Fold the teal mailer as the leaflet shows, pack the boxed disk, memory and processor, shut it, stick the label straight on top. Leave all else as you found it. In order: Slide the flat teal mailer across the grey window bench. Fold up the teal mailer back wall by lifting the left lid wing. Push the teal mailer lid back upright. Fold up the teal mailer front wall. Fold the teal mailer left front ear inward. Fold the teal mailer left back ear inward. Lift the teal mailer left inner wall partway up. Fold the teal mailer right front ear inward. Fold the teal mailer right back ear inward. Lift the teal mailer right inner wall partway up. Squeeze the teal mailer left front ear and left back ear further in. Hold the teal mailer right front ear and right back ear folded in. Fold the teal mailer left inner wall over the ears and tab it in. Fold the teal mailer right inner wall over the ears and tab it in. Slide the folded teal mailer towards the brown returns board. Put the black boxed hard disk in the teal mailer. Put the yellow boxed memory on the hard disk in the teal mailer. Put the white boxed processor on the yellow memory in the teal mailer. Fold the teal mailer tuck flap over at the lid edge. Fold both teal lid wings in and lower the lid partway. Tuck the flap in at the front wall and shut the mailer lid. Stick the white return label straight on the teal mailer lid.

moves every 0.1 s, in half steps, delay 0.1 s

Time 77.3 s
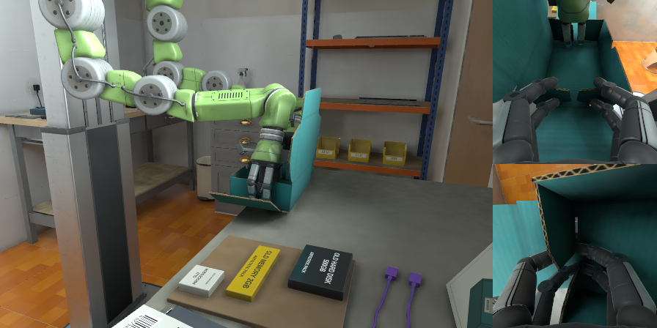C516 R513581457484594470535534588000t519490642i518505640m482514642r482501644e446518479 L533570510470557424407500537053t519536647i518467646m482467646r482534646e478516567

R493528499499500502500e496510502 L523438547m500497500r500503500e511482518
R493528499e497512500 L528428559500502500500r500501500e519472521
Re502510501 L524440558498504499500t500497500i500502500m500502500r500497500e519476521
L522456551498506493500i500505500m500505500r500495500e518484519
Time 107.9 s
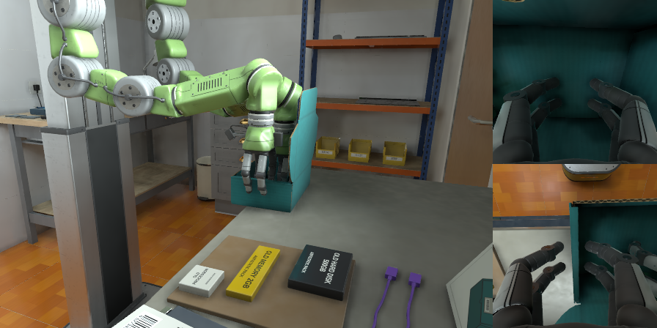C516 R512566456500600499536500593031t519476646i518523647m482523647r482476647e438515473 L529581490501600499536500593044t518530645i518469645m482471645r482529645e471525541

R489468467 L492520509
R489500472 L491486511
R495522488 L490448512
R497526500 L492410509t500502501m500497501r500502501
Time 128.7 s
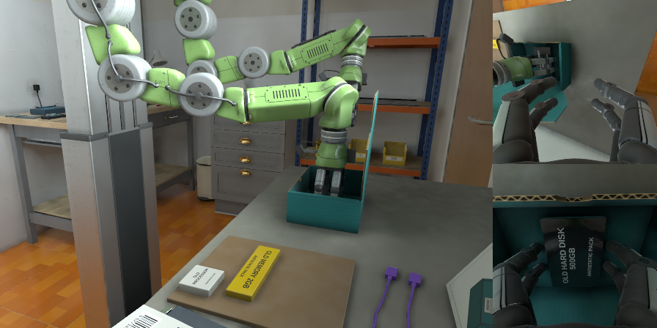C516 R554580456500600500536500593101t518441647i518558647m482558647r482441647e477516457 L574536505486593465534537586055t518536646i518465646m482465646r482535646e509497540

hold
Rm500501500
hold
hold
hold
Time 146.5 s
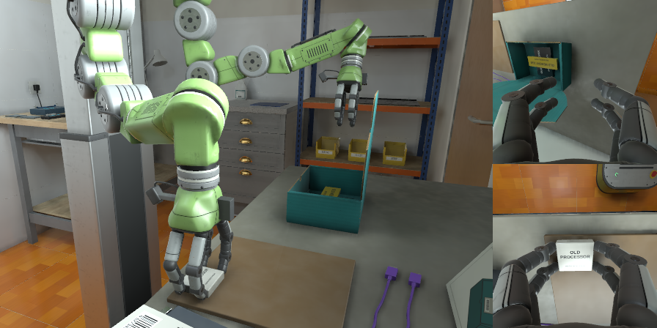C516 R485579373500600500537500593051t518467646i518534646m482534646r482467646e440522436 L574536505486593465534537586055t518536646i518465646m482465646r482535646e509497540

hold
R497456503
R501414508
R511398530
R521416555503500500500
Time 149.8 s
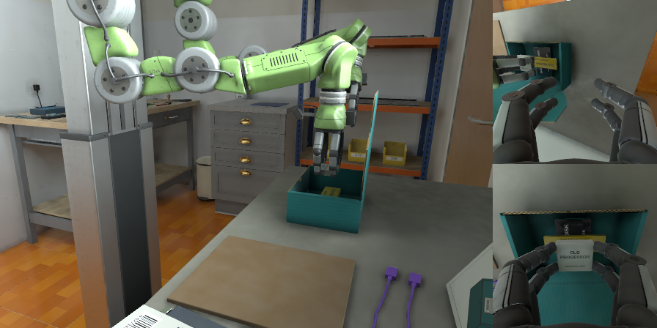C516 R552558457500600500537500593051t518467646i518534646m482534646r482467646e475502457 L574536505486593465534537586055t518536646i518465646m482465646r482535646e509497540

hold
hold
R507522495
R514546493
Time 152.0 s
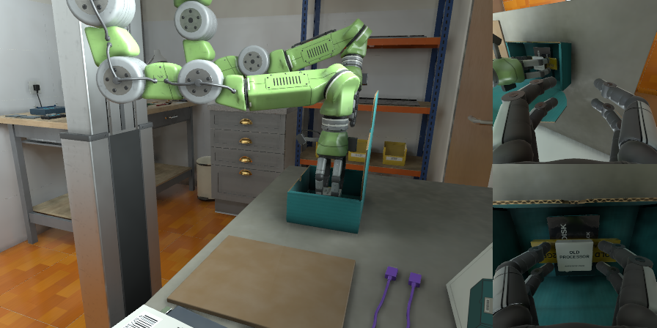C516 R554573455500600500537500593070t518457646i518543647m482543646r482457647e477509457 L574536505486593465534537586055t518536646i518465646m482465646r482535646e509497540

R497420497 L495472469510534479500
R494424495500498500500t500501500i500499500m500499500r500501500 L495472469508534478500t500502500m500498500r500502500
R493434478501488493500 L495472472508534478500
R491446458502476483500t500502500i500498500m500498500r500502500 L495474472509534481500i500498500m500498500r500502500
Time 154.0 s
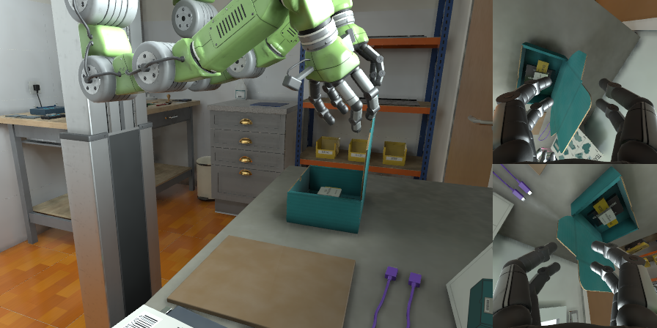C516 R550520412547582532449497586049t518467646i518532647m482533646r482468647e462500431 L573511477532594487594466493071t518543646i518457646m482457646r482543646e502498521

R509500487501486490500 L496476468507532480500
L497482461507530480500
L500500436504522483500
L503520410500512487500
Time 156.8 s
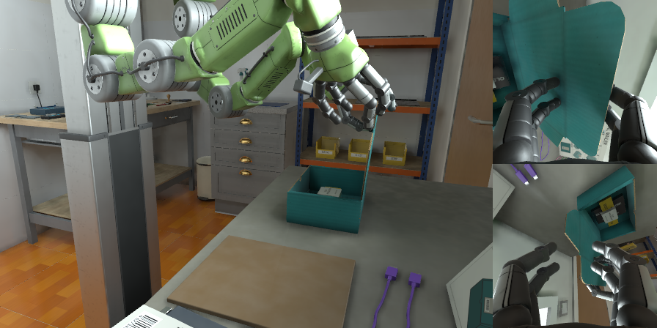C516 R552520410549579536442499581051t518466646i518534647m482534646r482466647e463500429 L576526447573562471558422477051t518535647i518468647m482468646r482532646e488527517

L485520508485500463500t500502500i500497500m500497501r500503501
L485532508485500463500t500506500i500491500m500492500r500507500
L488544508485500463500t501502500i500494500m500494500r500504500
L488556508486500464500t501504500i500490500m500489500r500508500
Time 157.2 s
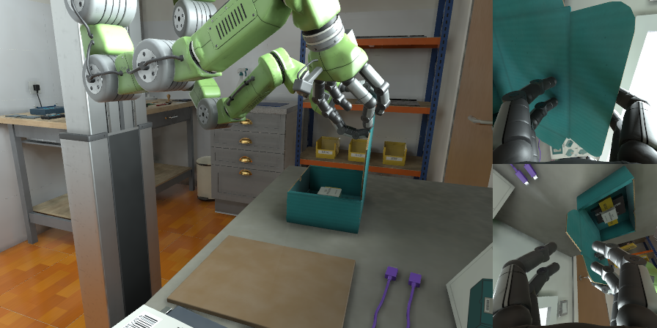C516 R552520410549579536442499581051t518466646i518534647m482534646r482466647e463500429 L573528448586538466536408486062t518541647i518463647m482464646r482538647e479537526

L491564508486500464500t500501500m500490500r500505500
L492564506486498464500t500507500i500489500m500487500r500509500
L490558505488500465500t500512500i500488500m500488500r500513500
L492536503491502477500t500515500i500489500m500491500r500515499
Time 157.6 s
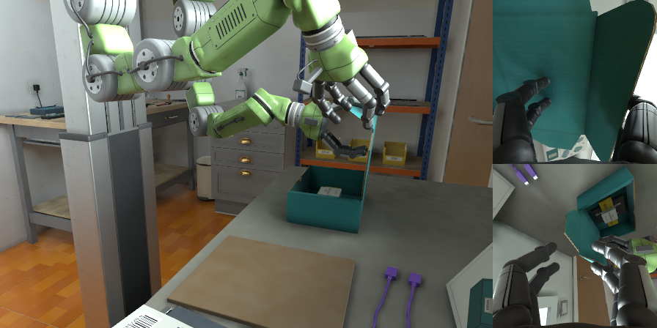C516 R552520410549579536442499581051t518466646i518534647m482534646r482466647e464500429 L570538450593510464509400496084t519551646i518451647m482449647r482551646e470545537

L495516503t500511499r500511499
L499504502497498497500
Lt500501500i500499500
Lt500498501r500498501
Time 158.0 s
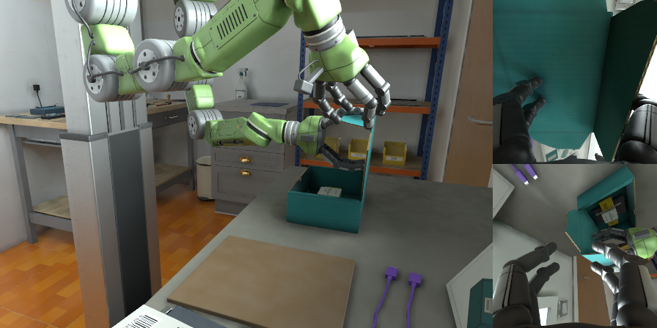C516 R552520410549579536442499581051t518466646i518534647m482534646r482466647e463501429 L569541450593502463501400499107t519565645i518442647m482443647r482565645e469546538

R499500502 Lt500496501r500496501
Lt500492501i500504500m500505500r500492502
Lt500487502i500511501m500512501r500485503
Lt500483502i500519501m500520501r500478503
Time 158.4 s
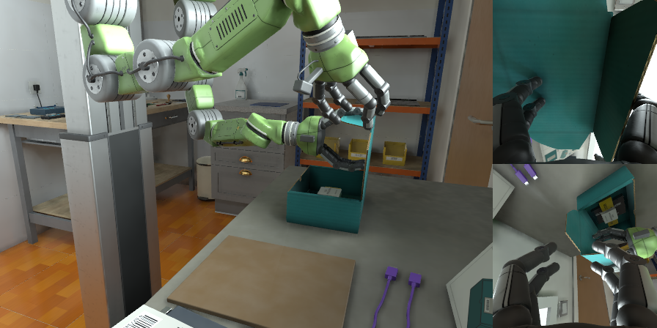C516 R552520410549579536442499581051t518466646i518534647m482534646r482466647e463501429 L569541450593501463501400499100t519560646i518444647m482445647r482562646e469546538

L500496503502500504500t500485501i500519500m500519500r500478502
L491474508505498515500i500512500m500511500r500486500
L480454514512498529500t500496500i500502500m500502500r500494500
L473440516514498536500t500503500i500494500m500495500r500503500
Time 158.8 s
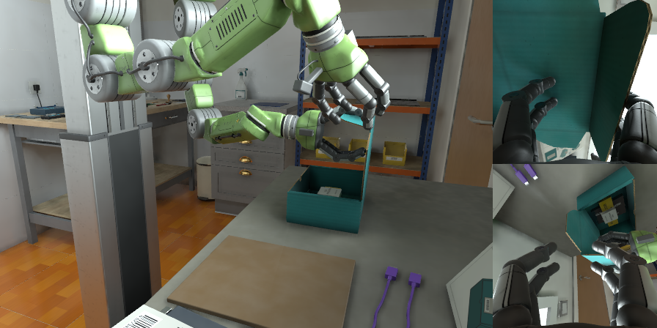C516 R552521410549579536442499581051t518466646i518534647m482534646r482466647e463501429 L567536451592512464511401496066t519545648i518463648m482464647r482543648e469544538

L472434518514500536500t500500499i500500501m500501500r500501500
L471440528514500536500t500499499i500501500m500501500r500501499
L472450539515500537500t500501500i500497500m500497500r500501499
L477462554514500539500t500508500i500488499m500487500r500507499
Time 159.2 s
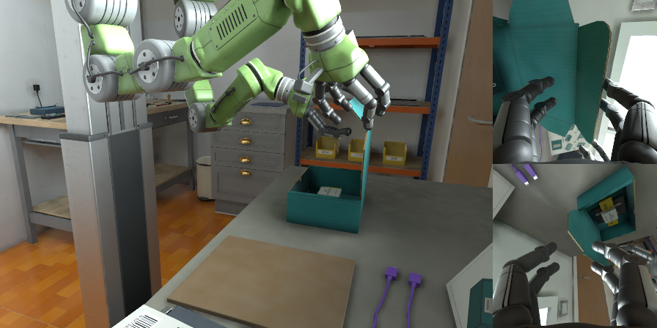C516 R552520410549579536442499581051t518466646i518534647m482534646r482466647e463501429 L562526455587535465532406487068t519545647i518461648m482463647r482545648e471540535

L482472567513500537500t500503500i500493499m500491500r500501500
L489478570508498536500t500504499i500494499m500492499r500502499
L501482567503496539500t500498499i500499499m500499499r500501499
L513484556496494539500t500494500i500505500m500506500r500496500
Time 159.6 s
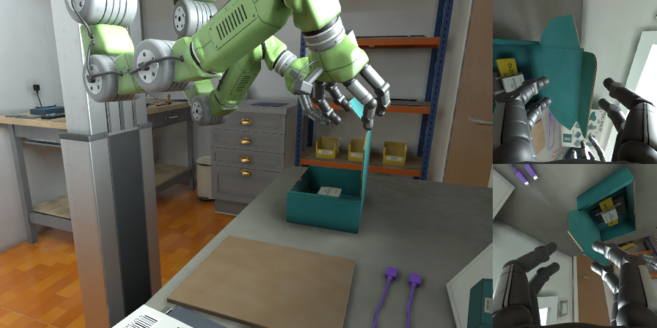C516 R552520410549579536442499581051t518466646i518534647m482534646r482466647e463501429 L559521469573561469558421481083t519551646i518452647m482452647r482548647e475532534

L523488547490494536500t500495500i500502500m500502500r500497500
L530490539486492535500t500495500i500504500m500504500r500494500
L532490536483492535500t500492500i500511499m500510499r500488499
L532490533481492534500t500501500i500502500m500502500r500498500
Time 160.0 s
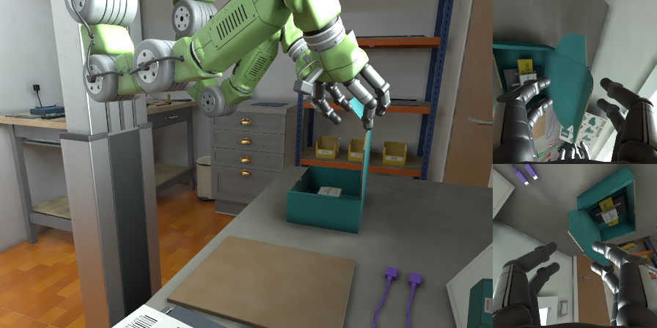C516 R552520410549579536442499581051t518466646i518534647m482534646r482466647e463501429 L563519477559573466575434489073t519545646i518456647m482456647r482544647e481527533

L531492532482492532500t500494500i500510499m500510499r500490499
L532490530481490531500t499500500i500497500m500497500r500502500
L532492530481490531500t500497500i500499500m500499500r500501500
L532492530481492531500
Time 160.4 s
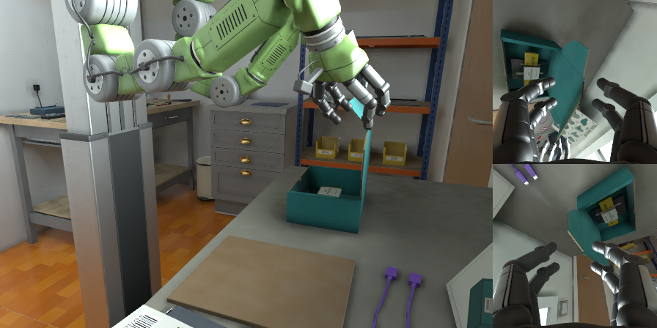C516 R552520410549579536442499581051t518466646i518534647m482534646r482466647e463501429 L570518482544580459588453502062t518540647i518462646m482462646r482538646e489519534

L533492532482492532500t500497500i500502500m500502500r500499500
L533492532482492532500t500496500i500507500m500507500r500493500
L532492533481492531500t500498500i500503500m500503500r500497500
L532494530481492531500t500496500i500505500m500505500r500495500
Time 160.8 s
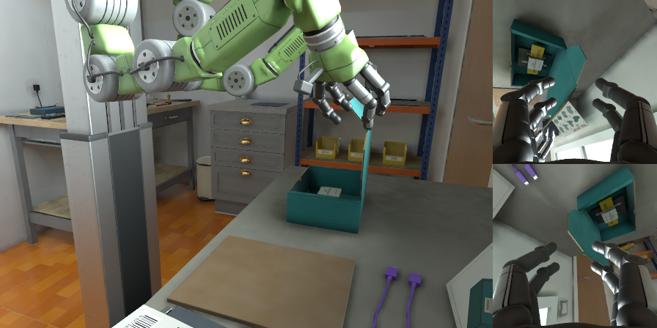C516 R552520410549579536442499581051t518466646i518534647m482534646r482466647e463501429 L577517489525583449597478512056t518537647i518465647m482465647r482535646e500509538

L532498527481492531500t500490499i500512498m500512498r500488498
L529514512484492528500t500499500i500502500m500502500r500498500
L525526498487494521500t500501500i500498500m500498500
L514522493492496512500r500505501
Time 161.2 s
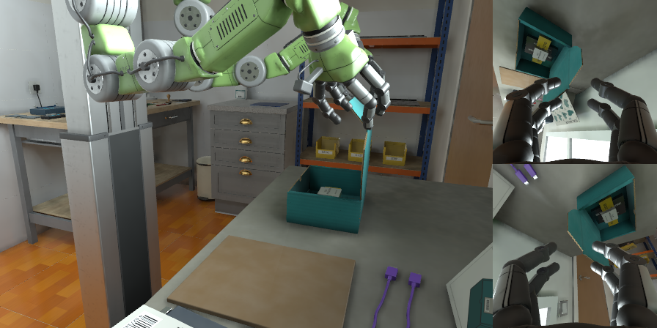C516 R552520410549579536442499581051t518466646i518534647m482534646r482466647e463501429 L583518492512580442598498518046t518532646i518470646m482470646r482530646e507504541

hold
hold
hold
hold
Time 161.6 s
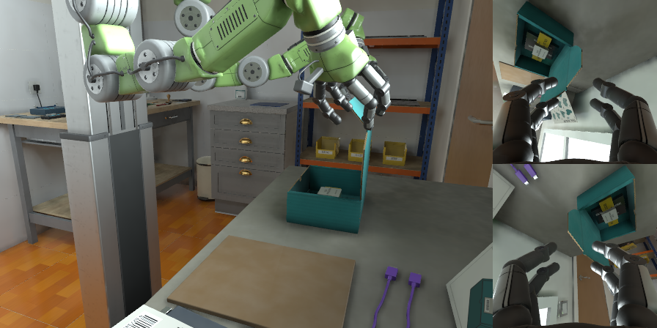C516 R552520410549579536442499581051t518466646i518534647m482534646r482466647e463501429 L584520491510579440598502520052t518534646i518466646m482467646r482533646e509504541

hold
hold
L498498499
hold
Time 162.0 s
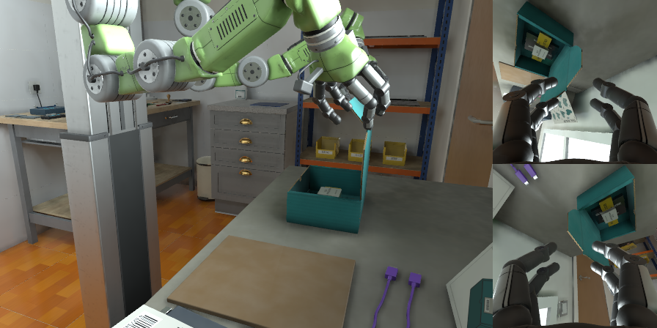C516 R552520410549579536442499581051t518466646i518534647m482534646r482466647e463501429 L584520491511579440598502520052t518534646i518466646m482467646r482533646e509504541

hold
hold
R513528516500500497500 L497530479500500497500
R528560532500500494500 L500560457500500494500
R534574537 L501572450497500495500
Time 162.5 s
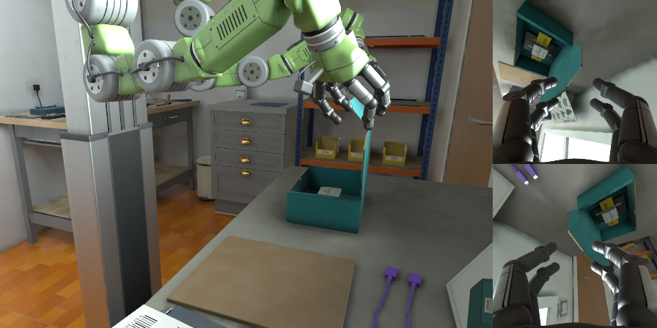C516 R554524412550579536442500581051t518466646i518534647m482534646r482466647e463505431 L584524488511579440598501519052t518534646i518466646m482467646r482533646e508508539

R532560530498502496500 L502560454497500495500
R526548525 L502550464
R520536520t500502500i500498500m500498500r500502500 L501538472t500497500i500502500m500502500r500498500
R508520515500506500500t500503499i500494499m500495499r500505499 L497518485498492499500t500496499i500505499m500505499r500494499
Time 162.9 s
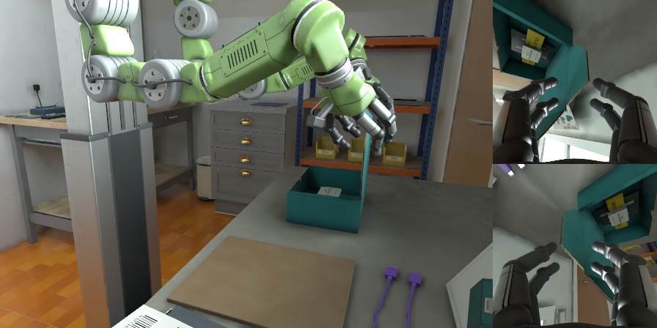C516 R560535417552578535442502581051t518466646i518534647m482534646r482466647e464510433 L585535480513578439598499519052t518534646i518466646m482467646r482533646e506513537

R496506510500512500500t500502500i500498500m500498500r500502500 L491504495500486500500t500498500i500502500m500501500r500498500
R491500508500516500500t500502500i500496500m500496500r500504500 L487498502500484500500t500498500i500503500m500503500r500496500
R489496506501516498500t500509499i500488498m500488498r500512498 L487496502498484499500t500491499i500512498m500512498r500488498
R489498506501516498500t500504500i500496500m500496500r500504500 L487500502500484500500t500496501i500504501m500504501r500497501
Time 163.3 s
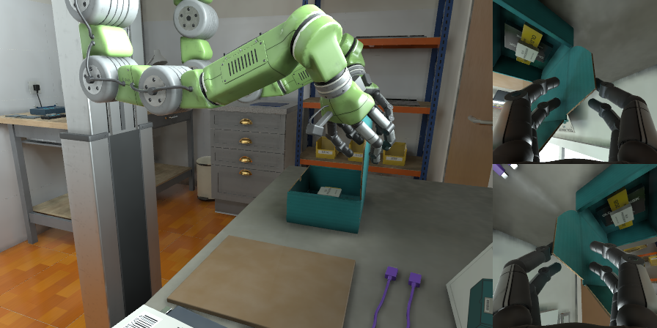C516 R561538419554578532448502585046t518469646i518530646m482531646r482470646e463512436 L584538478518578440596499526046t518531646i518469646m482469646r482530646e503516536

R490498505500518500500t500503500i500496500m500496500r500504500 L489500501500484500500t500498500i500503500m500503500r500496500
R492500506500520500500t500509498i500488497m500488497r500512497 L489500501500482500500t500492498i500511497m500511497r500489497
R491500508500522500500t500516495i500477492m500477492r500523492 L487500502500478500500t500485495i500520493m500520493r500479492
R488500511500528500500t500520493i500472488m500470488r500528488 L485500503500472500500t500489496i500515495m500515495r500485494
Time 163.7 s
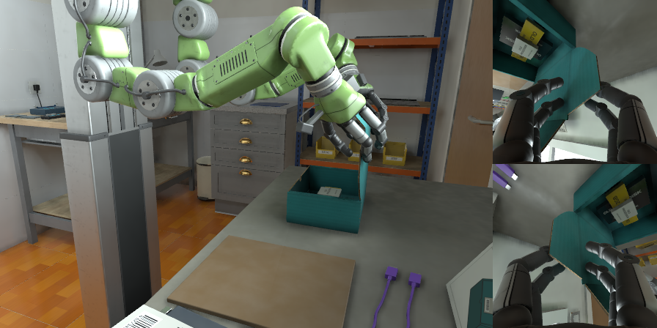C516 R559538420558578525459501591030t518475646i518522645m482523646r482478645e459515439 L582538478525578442593498538032t518525646i518477645m482477645r482522646e499518537

R487498512500534500500i500481491m500477490r500519491 L483498501499466502500t500490496i500510496m500512496r500490496
R487496512501536498500t500515495i500488496m500482493r500515494 L483498498499462502500t500491497i500506498m500509497r500494498
R488496511501538498500t500509498i500495500m500487496r500513495 L483498498500462500500t500490496i500507497m500512495r500491496
R491498513501538498500t500507498m500489497 L484496497498462499500t500490496i500509497m500515494r500488495
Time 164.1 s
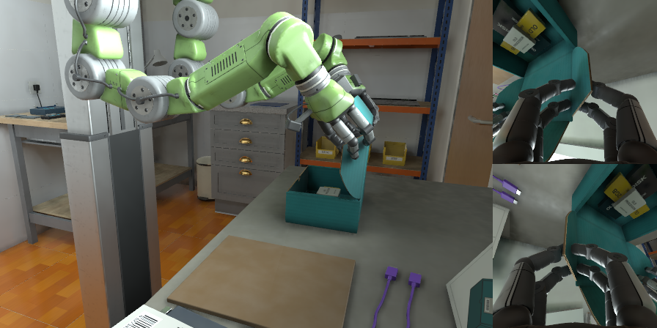C516 R557538422562578510483501598000t518488643i518502639m482509642r482493641e452518446 L580538478538578450580499560004t518515643i518495639m482488642r482507640e490522537

R491500513500538500500t500508497i500492497m500488496r500514493 L484498497498462499500r500488494
R494500513500538500500t500507497i500493496m500490496 L487496494498462499500t500487496i500512495m500520492r500481491
R495498515501538498500t500509496i500490494m500488495r500517491 L487498494500462500500i500512494m500518493r500480490
R495498515501538498500t500512494i500486492m500485493r500520488 L488498492499462502500t500487496i500513494
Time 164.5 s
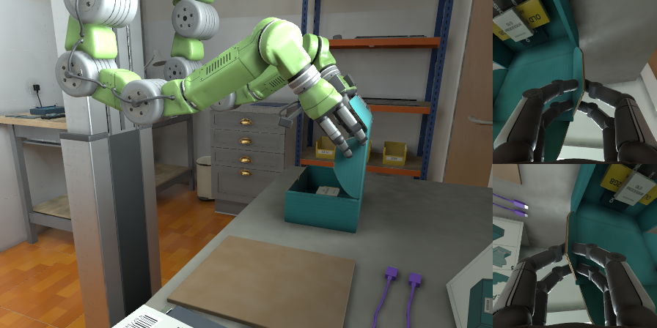C516 R556538424563577496506501600000t518488644i518502640m482509643r482493642e449519449 L578538478549577460564499577000t518512642i518498639m482491641r482507641e485523536

R497500513500538500500i500486491m500484493r500521487 L488498492499462502500t500488495i500514492r500479488
R497500513500538500500m500486494r500522487 L488498492500464500500i500515491
R497498513500534500500i500485491r500522486 L488498492500466500500r500479487
R496498510501522498500 L491498495498476499500i500516491m500516493
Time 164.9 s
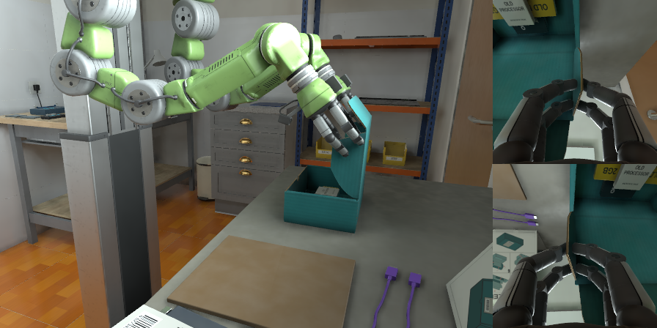C516 R555538426559577477535500594000t518489644i518502640m482507642r482493642e448520454 L576538477558578476539500592000t518511644i518497640m482492642r482506642e483522533

Ri500485490m500488495 Li500516490r500478487
Rm500489496r500523486
hold
Rm500490496r500523485 Lm500514494r500477486
Ri500484490
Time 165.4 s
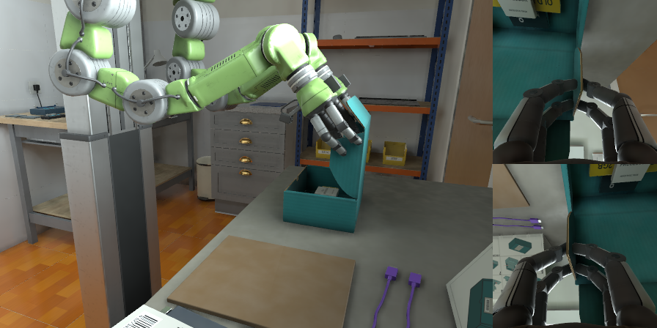C516 R555538427558577474541500591000t518488644i518502640m482506642r482493642e448520454 L575538476560577480532500595000t518511644i518497640m482493642r482506642e483522533

Rm500490497
Rt501511495i500484489
Rm500491497r500524484 Lt500489495i500517489r500477485
hold
R497500503m500491498 L496498502498500499500m500513495
R489504509495502490500m500492498 L486504504495500488500
R478510516490502478500i500483488 L475510505491500477500
R470514516486500470500r500525483 L468514507488500471500
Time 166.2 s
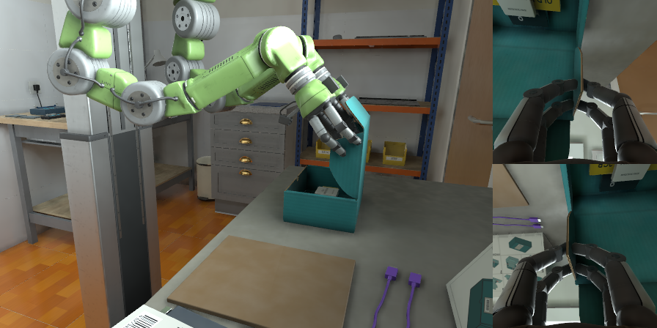C516 R554539428563572471542500591000t518488644i518502639m482506642r482492642e443523455 L574539477566572477532500595000t518511644i518498640m482493642r482507642e478526536

R470516516488500468500m500494499 L469516508486500470500t501489495i500517489m500511496r500476484
R474518515488500468500 L472518508488502468500
R477522514488500468500 L475522507486502467500
R478524513488500468500 L476524506486500467500i500518488r500475483
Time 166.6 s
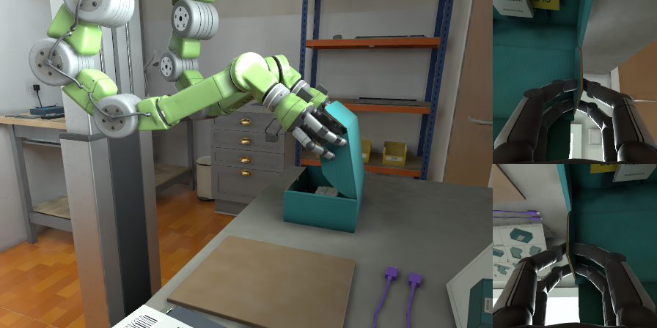C516 R549541429576555466542498591000t518488644i518502639m482506642r482492642e430528457 L569541479578556472533502594000t518511644i518498640m482493643r482507642e468531544

R480526514488500468500 L478526507488500468500
R482528511486500470500t500510495r500526482 L481528507488500468500
R482530511486500470500 L482530506488500468500
R484532510486500470500 L483532504486502467500
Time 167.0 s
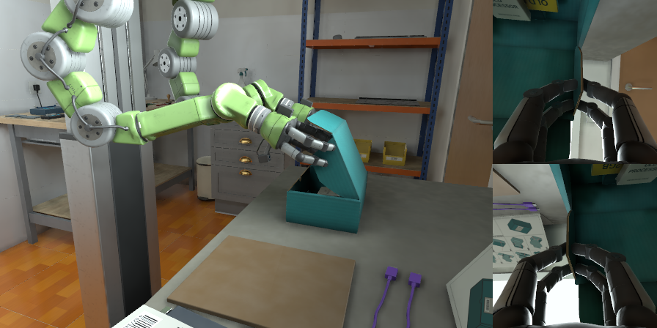C516 R544545432587531461542497591000t518488644i518501639m482506642r482492642e414535458 L564545481589532468533503594000t518511644i518498640m482493643r482507642e456538556

R485534508488500468500t501510495i500483487r500526481 L485534505486502467500t500490495i500518487m500510496r500475482
R488534508486500467500 L486534504488500468500
R488536508485502468500t501509496i499482487 L488536505488500468500
R489538506486502470500 L490538505488502468500t500491497i500519487m500509497r500474482
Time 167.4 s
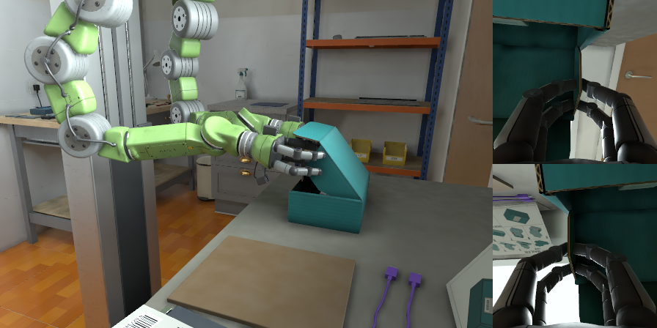C516 R541550433591510459541496591000t518489643i518502639m482506642r482493642e409540458 L562550482593511466534504594000t518510643i518497639m482494643r482507642e452541560

R493536505487500473500i499481487r499527481 L493536502489502470500i500520487
R499526504492498482500r499527480 L496526499493502481500t500492497
R500514503495498493500 Li500521486r500474481
Rr499526481 Lm499508498
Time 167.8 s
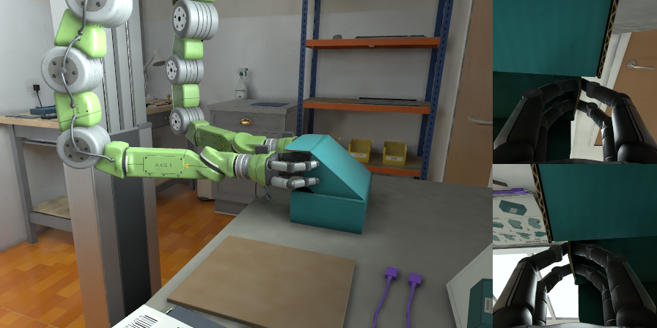C516 R540555434591493459541495591000t518489644i518502639m482505642r482492642e407547457 L560555483593493465535506593000t518510644i518497639m482494643r482507642e451547561

Ri499480486
Lt500494497i500516490m500506498r500479487
Rr500527480 Lt500498499i500506497m500502499r500492496
Rt500508497 Lt500501500i500499500m500499500r500501500
Lt500501500
Lt500501500i500498500m500498500r500501500
Ri499480485 Lt500501500i500498500m500497500
L496502502
